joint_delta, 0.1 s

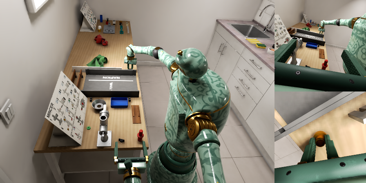R joints 72 76 -81 42 -107 87 -139, 380 -721 832, -2 0 -100, 98 -21 -2, 23. L joints 21 89 -22 109 -24 81 -124, 397 279 1103, 5 -100 0, -100 -5 -1, 110. Torso joints 287. Base. Camera 439 743 1811, -8 -76 -65, -100 3 8

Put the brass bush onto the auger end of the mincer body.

R560528499535451581477477 L499501500500501501498500 B500500500
